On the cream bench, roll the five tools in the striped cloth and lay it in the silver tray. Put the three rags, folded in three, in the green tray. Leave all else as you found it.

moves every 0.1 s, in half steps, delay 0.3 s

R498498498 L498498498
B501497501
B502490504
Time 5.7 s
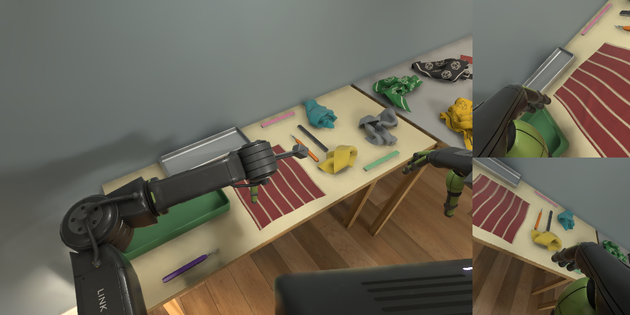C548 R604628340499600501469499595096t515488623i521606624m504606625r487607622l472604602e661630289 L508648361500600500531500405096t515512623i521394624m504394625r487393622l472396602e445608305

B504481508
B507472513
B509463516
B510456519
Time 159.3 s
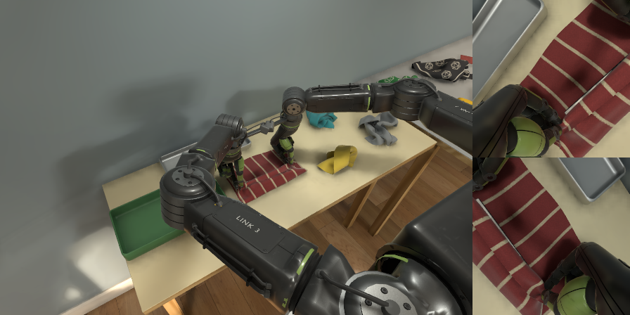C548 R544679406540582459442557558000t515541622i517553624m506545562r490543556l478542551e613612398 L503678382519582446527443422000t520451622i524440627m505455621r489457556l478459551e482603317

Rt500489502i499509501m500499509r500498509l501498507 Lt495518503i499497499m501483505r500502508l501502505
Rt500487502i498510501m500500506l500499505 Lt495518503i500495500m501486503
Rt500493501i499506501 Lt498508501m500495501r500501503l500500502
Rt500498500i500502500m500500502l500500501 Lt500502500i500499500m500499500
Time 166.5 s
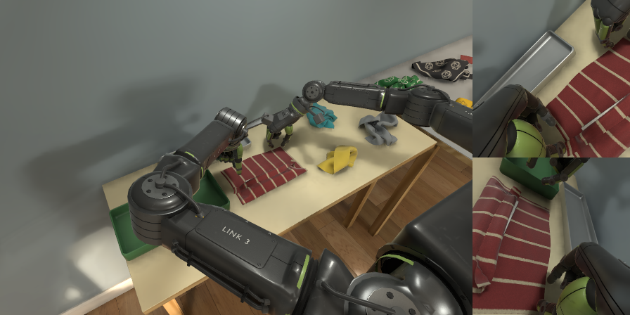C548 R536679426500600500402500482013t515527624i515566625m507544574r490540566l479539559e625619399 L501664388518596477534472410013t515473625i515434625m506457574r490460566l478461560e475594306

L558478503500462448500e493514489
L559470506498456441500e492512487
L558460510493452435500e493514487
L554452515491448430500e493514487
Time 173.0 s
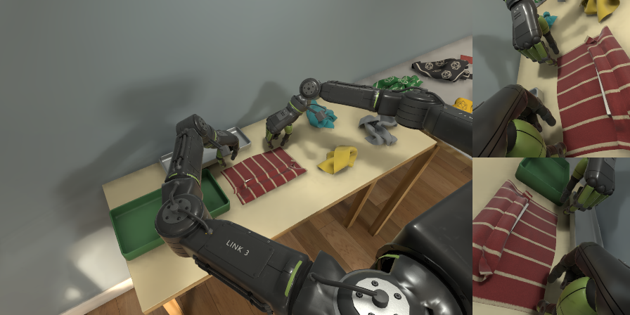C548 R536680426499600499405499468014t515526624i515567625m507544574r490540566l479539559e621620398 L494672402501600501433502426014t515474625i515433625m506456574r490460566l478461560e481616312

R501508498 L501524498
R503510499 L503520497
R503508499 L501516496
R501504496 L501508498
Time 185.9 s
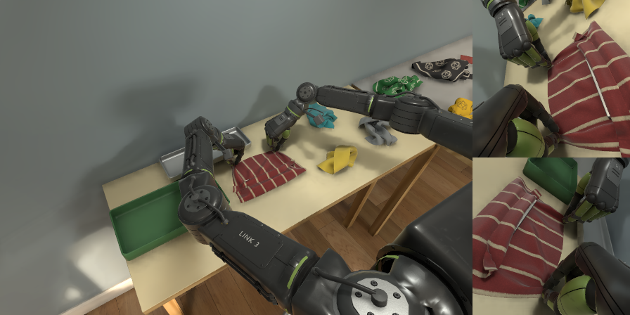C548 R535684426500600500407500464000t515543622i517552624m507545563r490543556l478542551e617622396 L498679406500600500424501435000t513459622i517447624m507455563r490457556l478459551e489620319

R502484494 L502490494500500500500
R499482496 L501490496
R501484496 L499492496
R502484494502500501500t500496502i499504502m500499505r500499505l501498504 L502490494
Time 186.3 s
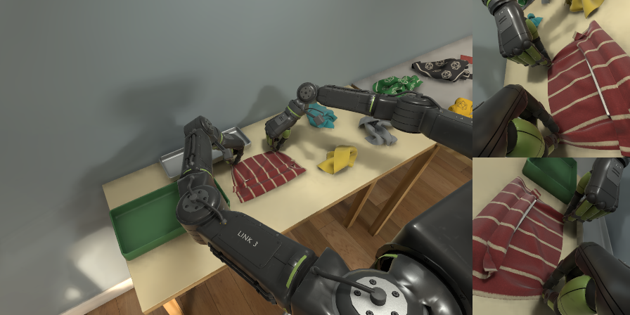C548 R535684425500600500406500465000t515543622i517552624m507545563r490543556l478542551e619622396 L498679405500600500424500435000t513459622i517447624m507455563r490457556l478459551e488620318

Rt500499502i499501502m499498512r500498510l501497509
R501494496t500500502
Ri500496500
Rt501505498i501494497m500501501l500500501
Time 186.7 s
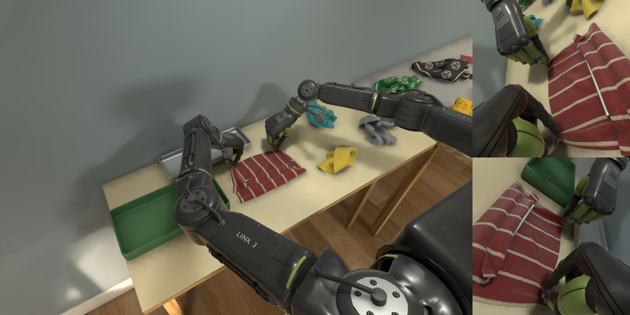C548 R535681425500600500406500465000t515543622i517552624m507545563r490543556l478542551e620621397 L497678405500600500424500435000t513459622i517447624m507455563r490457556l478459551e487619318

Rt501500499i500499499
R501496496499500502500t501491499i499511500
Rt500485500i498515500 L503498499
R501496496497500503500t500485500i499514500 L503500499
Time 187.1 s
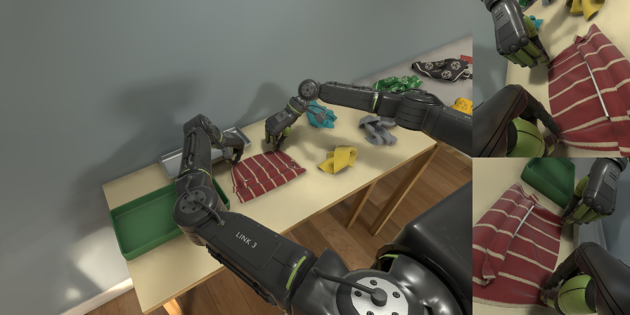C548 R535680425500600501406500465000t514541625i516553626m506543574r490541566l479539560e620621397 L498677405500600500424500435000t513459622i517447624m507455563r490457556l478459551e487619318

R499496496 L503500497
R499498496497498503500t500496500 L503502497
R499498496 L503502499
R501500496
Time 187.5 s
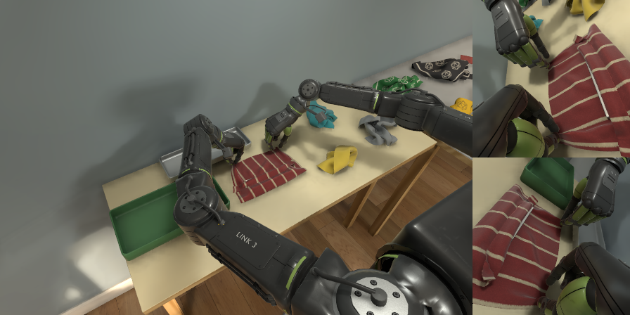C548 R535680424498600500406498465011t515528624i515565625m506544574r490541566l479539560e621621397 L498677405500600500424500435000t513459622i517447624m507455563r490457556l478459551e487619318

R501504496 L503500499
R501508498 L503500497
R501508498 L503500497
R501508498 L503500499
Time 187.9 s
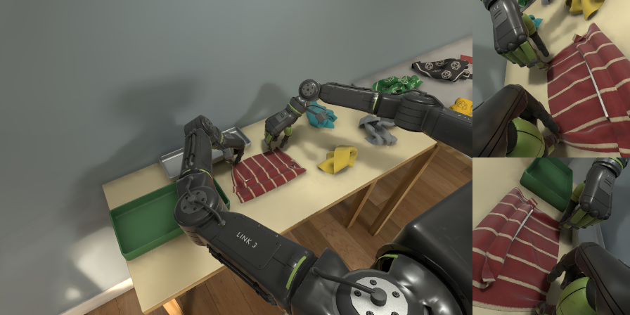C548 R534680424497600498407496464017t515524624i515569625m506544574r490541566l479539560e621622397 L498678405500600500424500435000t513459622i517447624m507455563r490457556l478459551e487620318

R503508499 L503500499
R503506499
hold
hold
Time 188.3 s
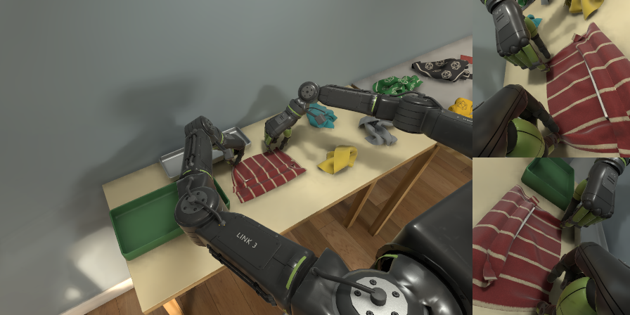C548 R534682424497600498407496464017t515524624i515569625m506544574r490541566l479539560e620623396 L498679405500600500424500435000t513459622i517447624m507455563r490457556l478459551e487620318

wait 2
R501502496
R501504498
R501504498
hold
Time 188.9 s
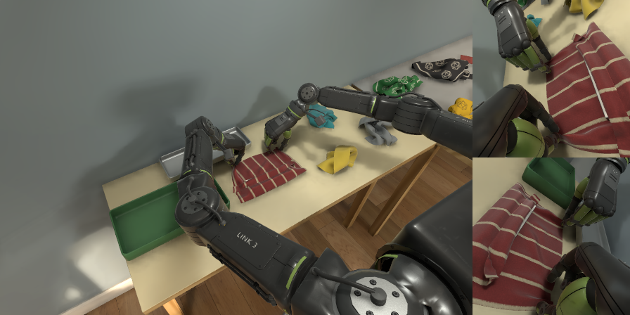C548 R534683424497600498407497464017t515524624i515569625m506544574r490541566l479539560e620623396 L498679405500600500424500435000t513459622i517447624m507455563r490457556l478459551e487620318

R503504497
hold
Rt500501501
hold
hold
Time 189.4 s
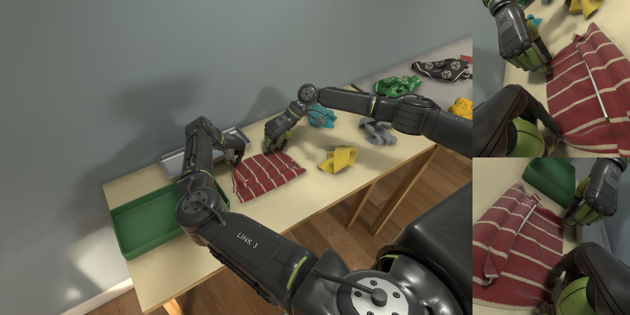C548 R534684424497600499407497464017t515524624i515569625m506544574r490541566l479539560e619624396 L498679405500600500424500435000t513459622i517447624m507455563r490457556l478459551e488620318

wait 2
Rt500504499i500498499
Rt501509498i501493499m500500499r500500499l500500499
R501504498t501516496i501487497m500500497r500500497l501500497
Rt502522493i503480494m500500497
Rt502523491i503478491m500500497r500500497l501501497
R501498496t501514495i502487495m500500497r500500497l501500497
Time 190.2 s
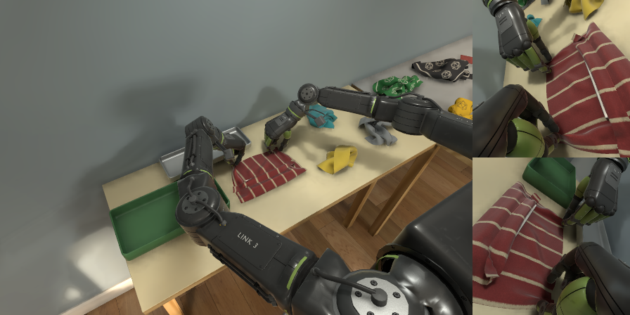C548 R535684424497600499407497464012t515528624i516566625m506544574r490541566l479539560e619624396 L498679405500600500424500435000t513459622i517447624m507455563r490457556l478459551e488620318

R503500497t501508498i501493498m500500497
R503502499t500504499i500497499m500500497r500500497l500500498
R501502498t500500501i500500501m500500497l500500498
R501504498t500498502i500501501m500500497r500501497
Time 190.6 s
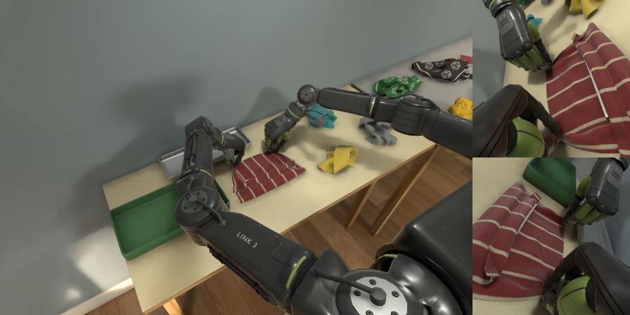C548 R534684424497600498407497464000t516542621i517553622m506544570r490541562l479539556e619624396 L498679405500600500424500435000t513459622i517447624m507455563r490457556l478459551e488620318

Rt500496502i500502501m500500497l500501499
Ri499502501m500500499r499502499
Rt499495502i499502501m500500501r499501501l500501501
Rt499493502i499503501m500501503r500500503l500500503
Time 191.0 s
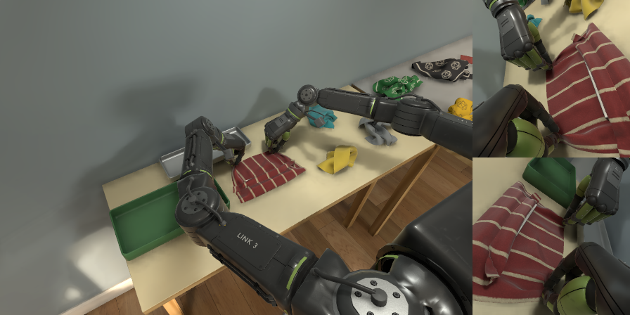C548 R534685424497600498407496464000t516543621i517554623m506544567r490540559l479539553e619624396 L498679405500600500424500435000t513459622i517447624m507455563r490457556l478459551e488620318

R504504499t499495502m500499509r500498508l500499507
Rt500499501i500499500m500499506r500499505l500499504
Rt500504499i501494498m500499500r500500499l501500499
Rr500500497l501501497
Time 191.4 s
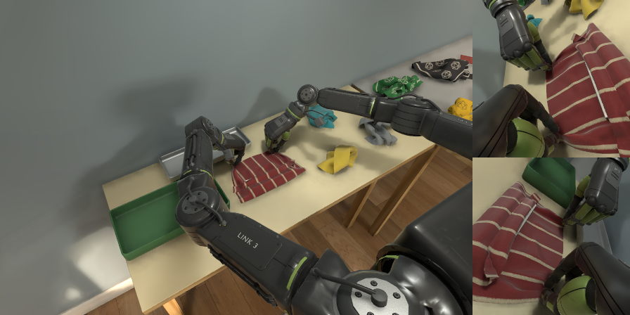C548 R534684424497600498407496464000t516542622i516556624m506545567r490542560l478540555e619624396 L498679405500600500424500435000t513459622i517447624m507455563r490457556l478459551e488620318

R503504497t501509497i502489496r500500497
Rt501515493i503484493m500500497r500500497l500501498
Rt502518492i504481491m500500497l500500498
Rt502519491m500500497r500501497l500501498
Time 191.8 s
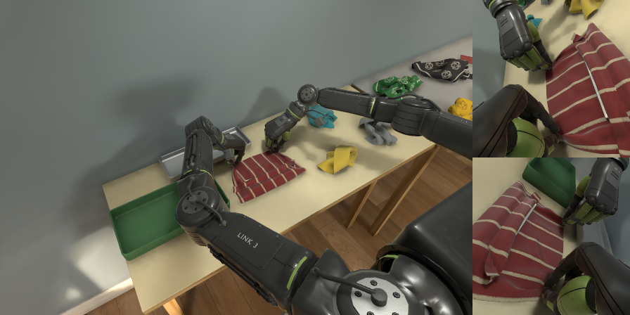C548 R534684424497600498407496464000t516544622i517554623m506543569r490541561l479540556e619624396 L498679405500600500424500435000t513459622i517447624m507455563r490457556l478459551e488620318

Ri504480490m500500497l500501498
Rt503519491r500501498l500501498
Rm500501498r500501498l500501498
hold
Rt503520491m500501499r499501499
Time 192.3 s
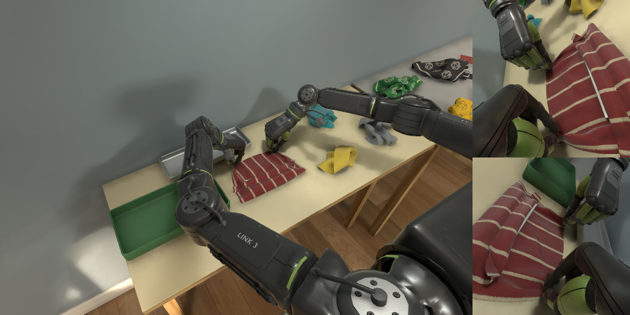C548 R534684424497600498407496464000t516545622i517553623m507544565r490542558l478541552e619624396 L498679405500600500424500435000t513459622i517447624m507455563r490457556l478459551e488620318

Rm500501499
hold
Ri504479490
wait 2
R501502496t503520490
R501498496501500498500
R501496496501500496500 L501496496
R501492496503500497500i504478489 L501494496501500498500
R501488496 L501492496
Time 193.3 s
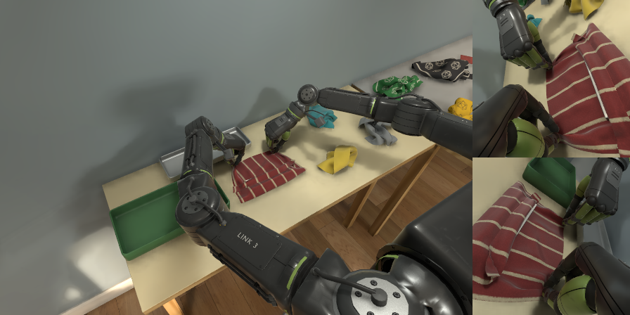C548 R534684424497600498407496464000t516545622i517553624m507545563r489543556l478542551e619624396 L498679405500600500424500435000t513459622i517447624m507455563r490457556l478459551e488620318

R501484496501502498500 L502492494
R501484496501502498500 L502492494
R501486496501500498500 L501492496
R501486496 L501492496
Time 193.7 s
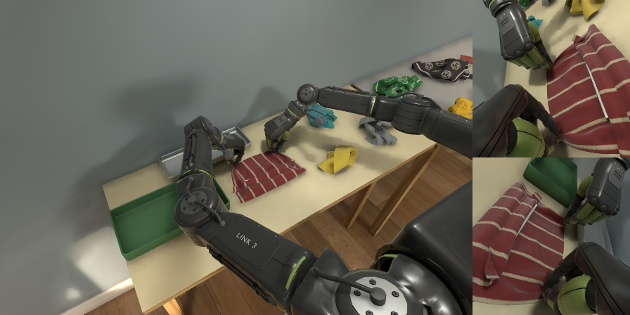C548 R534683423499600500407499464000t515545622i517553624m507545563r489543556l478542551e619623396 L498678405501600500424501435000t513459622i517447624m507455563r490457556l478459551e487620318

R501488496502500501500t500498503i499500502m500498512r501498510l501497509 L501492496
hold
Ri499498501 L503496497
Rt500508498i501490497m500501502l500500501
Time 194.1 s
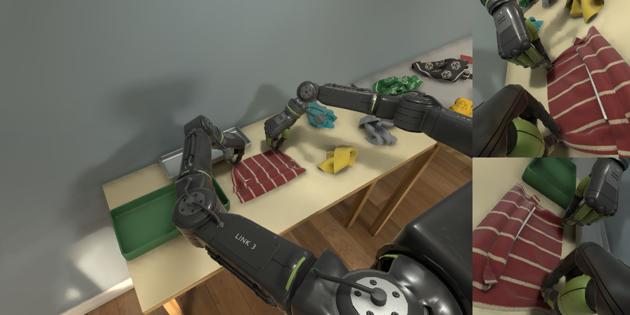C548 R534681423500600500406500465000t515545622i518553624m507545563r489543556l478542551e620622397 L498677404501600500424500435000t513459622i517447624m507455563r490457556l478459551e486620317

Rt502519492i504479491m500500497r500500498l500500498
Rt502521491i504479491r500500497l501500497
R503496499t502517493i503483493
R503492499t502508496i502491496r499500500l501500500
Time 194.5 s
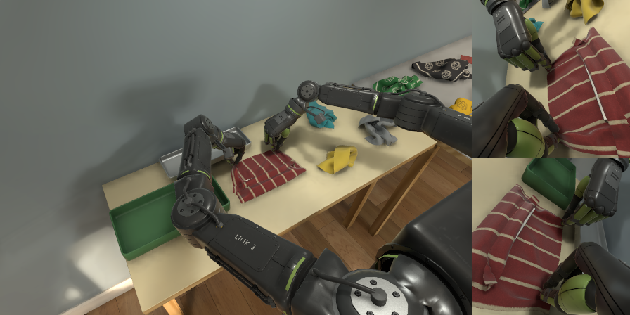C548 R534680423500600501406500465000t515542625i516554626m507543574r490541566l479539560e621622397 L499677404500600500424500435000t513459622i517447624m507455563r490457556l478459551e486619317

R503488499t501493499i499505499m500500502r500500502l500500502
R503484499t500485500i497514501m500500503r500500502
R504482499t500485500i499513501r500500502
R505480497t500490500i499509500l500500501
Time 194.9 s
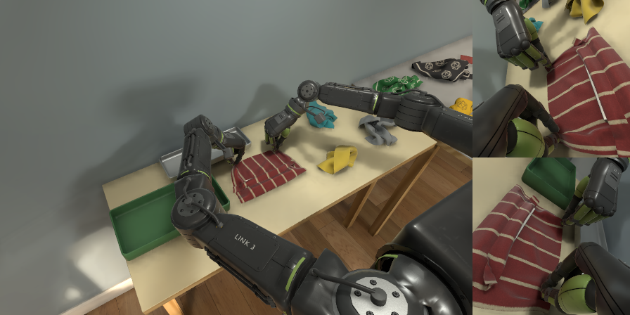C548 R534680423500600501406500465000t515543624i519552626m507543571r490540563l479539557e621621397 L499677404501600500424500435000t513459622i517447624m507455563r490457556l478459551e486619317

R505480497
R504482499i499501500
R503486499
R501492498498498499500t500501500
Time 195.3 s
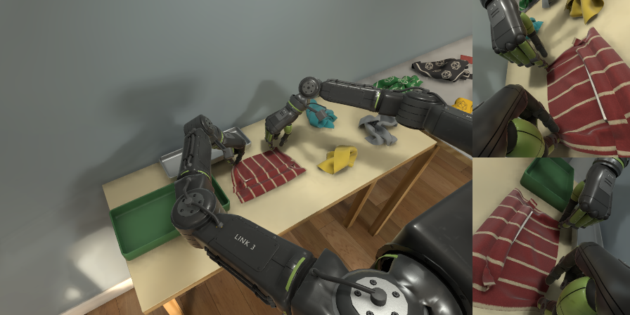C548 R535676423500600501406500465010t515529624i516565626m507543574r490540565l479539559e622620398 L499677404501600500424500435000t513459622i517447624m507455563r490457556l478459551e486619317

Rt500501501
R501498498500500500500
hold
hold
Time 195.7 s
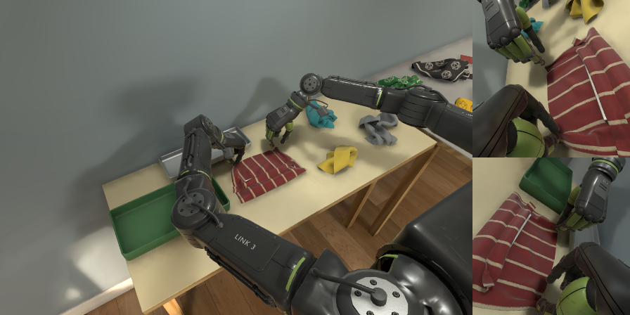C548 R535674423500600500407500464012t515528624i515566626m507543574r490540566l479539559e622619398 L499677404501600500424500435000t513459622i517447624m507455563r490457556l478459551e486619317

hold
R503498497
Rt500499500i499503500m499500501
Rt499489502i500513502m499501512r500499505l500500502
Rt499475502i500526501m498516536r499503528l502496514
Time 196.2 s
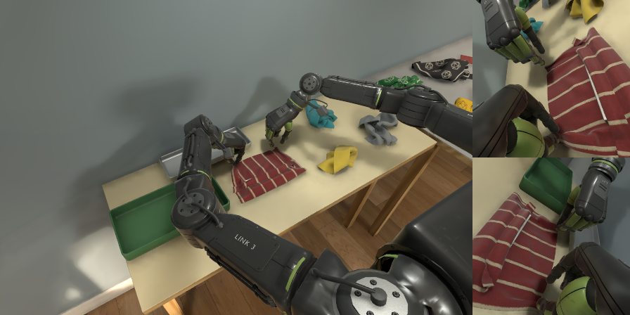C548 R535674423500600500407500464011t515529625i515566626m507543574r490540566l479539559e622619398 L499677404501600500424500435000t513459622i517447624m507455563r490457556l478459551e486619317

R501498498t500467499i503533498m498547547r496530552l498512540
Rt501470497i505527496m498559536r497559548l493545546
Ri505515496m500546514r498557526l491565526
Rm500522501r501537504l493550503
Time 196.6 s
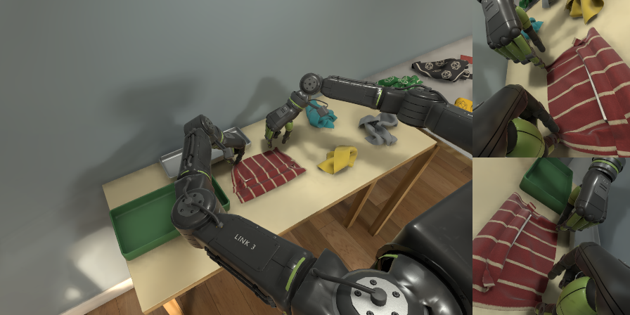C548 R535674423500600500407500464029t514518627i515580628m505545590r490539575l479537564e622619398 L499677404501600500424500435000t513459622i517447624m507455563r490457556l478459551e486619317

Rt500497499m500508499r501516498l500521495
Ri501503499m500503500r500508499l501507497
Rt500510501i501497500m500494500r500495499l501488504
Rt500517501i500489500m500488500r500489500l500492504
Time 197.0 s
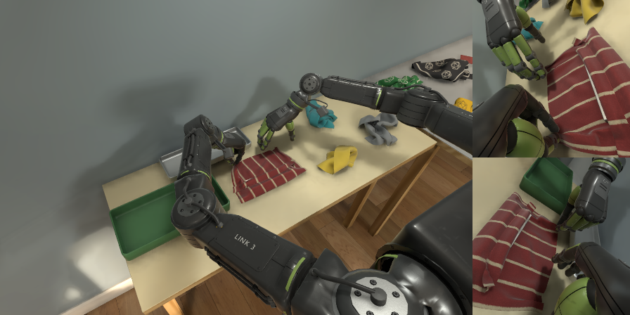C548 R535674423500600500407500464096t515489623i520604625m504603626r487599623l471595606e622619398 L499677404501600500424500435000t513459622i517447624m507455563r490457556l478459551e486619317

Rt500516501i500490500m500488500r500489500l500495502 L503496499
R501500498t500513500i500493499m500488500r500488500l501490501 L504498499
R500500500499500502500t500514500i500492499m500488500r500488500 L506498500
R500500500t500514500i500489500m500488500r500489500l500488500 L506500500
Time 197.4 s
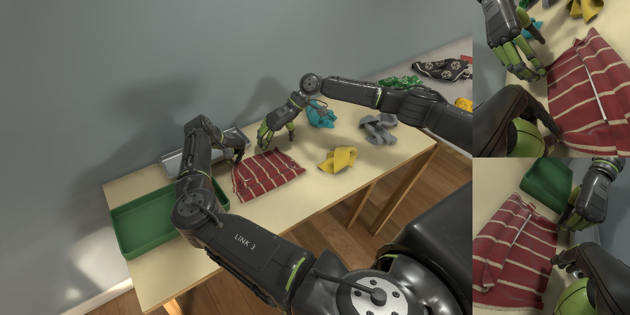C548 R535674423500600500407500464086t515497624i521598627m504600625r488599622l472592608e622619398 L499677404501600500424500435000t513459622i517447624m507455563r490457556l478459551e486619317

R501500498t500512500i500489500m500488500r500488500l500489500 L506498500
R499502497499500502500t500509500i500488500m500488500r500488500l500495500 L506498500
R499502497t500501500i500488500m500489500r500489500l500495500 L506498500
R501502498t500502500i500495500m500495500r500495500l500497500 L506500500499500502500
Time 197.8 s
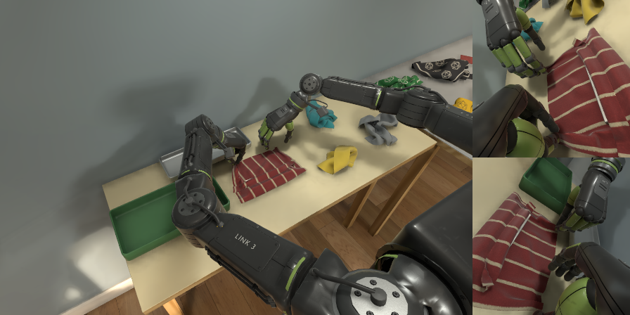C548 R535674424499600500407499464059t515513624i521587625m504586625r488586622l473582609e622619398 L499677404501600500424500435000t513459622i517447624m507455563r490457556l478459551e486620317

R501502498t500499500i500498500m500499500r500497500 L506500500
R501502498t500507499i500497499m500499499 L504498501
R501502498t500502500i500497500m500498500 L504498501
R501502498t500508498i500495499m500497499
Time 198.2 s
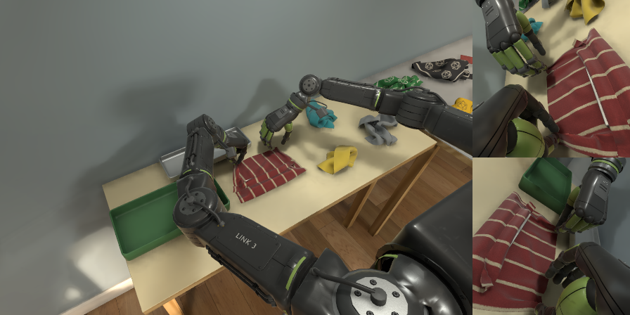C548 R535675423498600499407498464035t515522624i521572626m504572625r488572622l472574609e621620398 L500677405500600500424500435000t513459622i517447624m507455563r490457556l478459551e487620317

R501502498t500499500i500501500m500501500 L504500499
R501504498i500501500m500499500 L504500499
R501504498i500501501m500500501 L504500499
R501502498 L504498501
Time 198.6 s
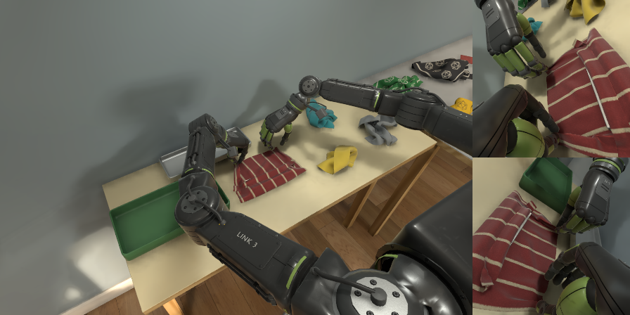C548 R534676424498600499407498464028t515526624i521569625m504570625r488570622l472572609e621621398 L501677405500600500424500435000t513459622i517447624m507455563r490457556l478459551e487620318

R501502498 L504500501
R501504498
R501504498 L504500499
R501502498
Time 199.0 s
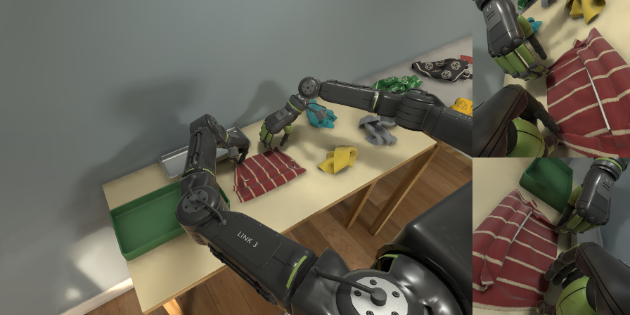C548 R534678424498600499407498464030t515525624i521570626m504570625r488570622l472572609e621621397 L502678406500600500424500435000t513459622i517447624m507455563r490457556l478459551e488620319

R501502496
R503504497 L503498499
R503504499 L503500499
R502504501 L502500501
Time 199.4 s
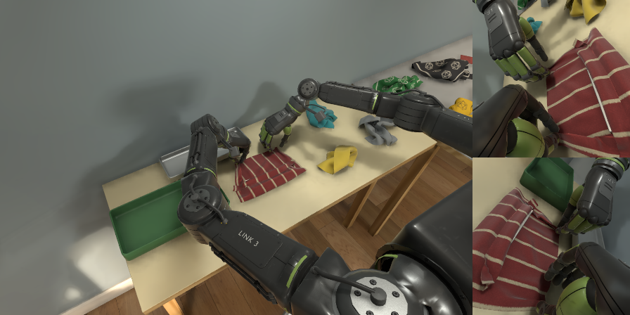C548 R534679424498600499407498464030t515525624i521569626m504570626r488570622l472572609e620622397 L502678406500600500424500435000t513459622i517447624m507455563r490457556l478459551e488620319

R501502498
R501500496 L503498499
R501500496
hold
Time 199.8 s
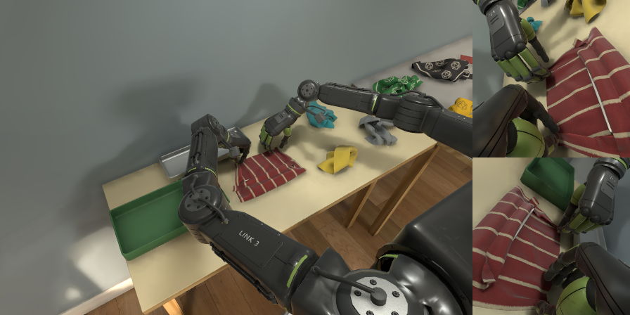C548 R534680424498600499407498464030t515525624i521569626m504570626r488570622l472572609e620622397 L502679407500600500424500435000t513459622i517447624m507455563r490457556l478459551e489620319

hold
hold
R499502497
R497506497
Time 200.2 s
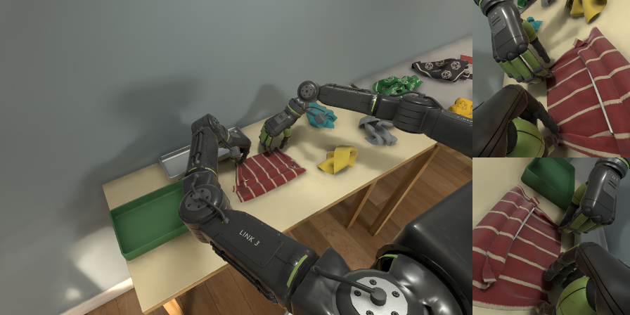C548 R534681424498600499407498464030t515525624i521569626m504570626r488570622l472572609e620623396 L503679407500600500424500435000t513459622i517447624m507455563r490457556l478459551e489620320

R497508495
R499508496
R499504496
hold
hold
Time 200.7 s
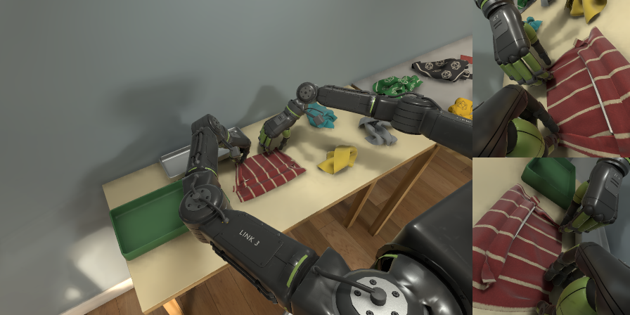C548 R534682423499600499407498464030t515525624i521569626m504570626r488570622l472572609e619623396 L503679407500600500424500435000t513459622i517447624m507455563r490457556l478459551e489620320

hold
R503500499
R503502499
R501502498
R501504498
